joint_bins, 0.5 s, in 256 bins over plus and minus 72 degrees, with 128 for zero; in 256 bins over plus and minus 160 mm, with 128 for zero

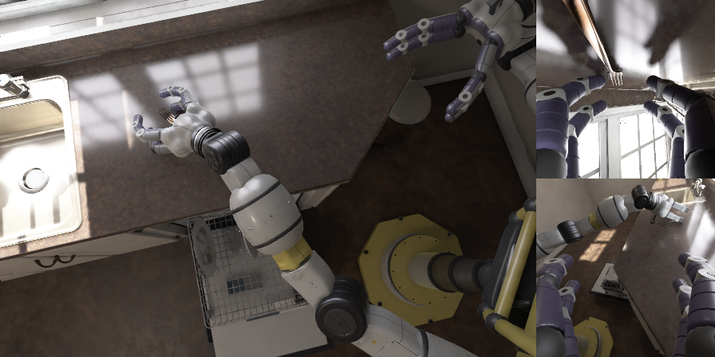R joints 47 49 0 126 100 -82 99, 598 -284 1133, 43 81 -40, 83 -53 -18, 202, tips 29 -117 235, 29 116 235, -29 116 235, -29 -116 235. L joints 85 -1 -57 34 -144 47 114, 1236 59 961, 85 -15 -50, 20 98 5, 80, tips 29 53 235, 29 -52 235, -29 -53 234, -29 53 235. Torso joints 453. Camera 756 275 1892, 10 -19 -98, -89 -45 0

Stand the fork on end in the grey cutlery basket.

128 128 128 128 128 128 128 255 128 128 128 128 128 128 128 128 128 128 128 128 127 136 132 132 140 128 111 101 128 128 128 128 128 128 128 128 128 128 128 128 128
